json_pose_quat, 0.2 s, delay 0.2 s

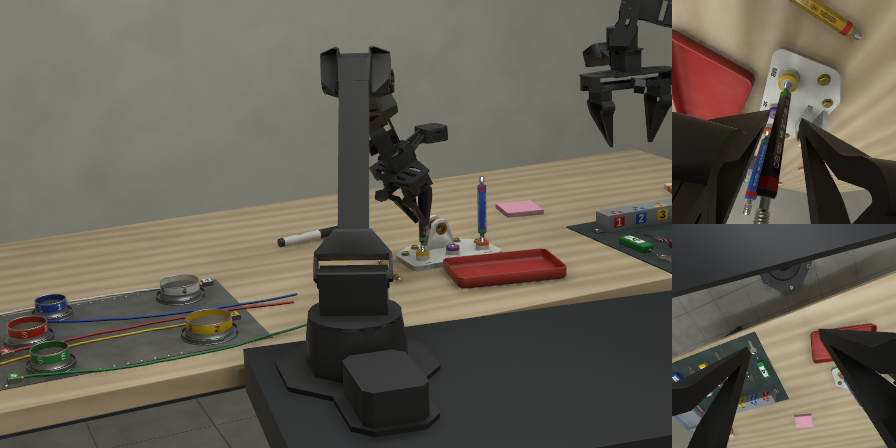R 286 -41 255, -3 -1 -100, -3 100 -1, 66. L 532 223 88, 7 -43 -90, 98 22 -2, 29. Camera -1266 807 638, 93 -22 -28, -25 -97 -4
{"right": {"position": [0.286, -0.041, 0.255], "rotation": [0.015, 0.016, -1.000, 0.005], "gripper": 0.066}, "left": {"position": [0.532, 0.223, 0.088], "rotation": [0.167, 0.607, 0.763, -0.149], "gripper": 0.029}}

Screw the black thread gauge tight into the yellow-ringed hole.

{"right": {"rotation": [0.016, 0.016, -1.000, 0.006]}, "left": {"position": [0.530, 0.221, 0.095], "rotation": [0.206, 0.327, 0.918, -0.089]}}
